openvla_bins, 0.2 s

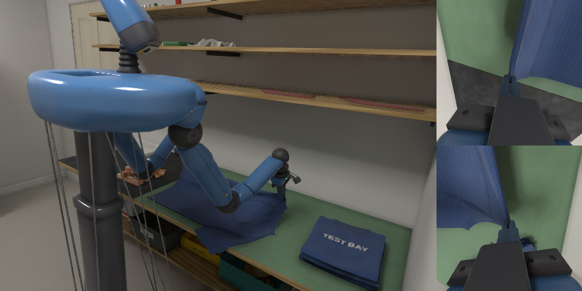R 304 238 1359, 14 85 51, 60 -48 65, 3. L -198 103 1718, 13 85 50, -59 48 -65, 3. Base. Camera 758, 4 -95 -30

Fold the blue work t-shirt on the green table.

128 128 128 128 128 128 0 128 128 128 128 128 128 0 145 127 128
